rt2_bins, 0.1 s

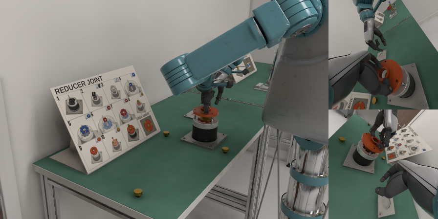R 491 -80 104, 0 0 -100, 26 97 0, 10, tips 16 29 124, 15 65 126, 7 43 74. L 412 64 123, 1 -2 -100, -69 72 -2, 21, tips 17 -22 107, 17 -71 108, 6 -45 62. Base. Camera -364 1022 589, 68 -64 -36, -68 -73 3

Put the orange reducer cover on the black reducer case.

0 128 128 128 128 128 128 227 128 128 128 128 128 128 128 128 128 128 128 127 128 129 128 240 128 128 128 128 128 128 128 128 128 128 128 128
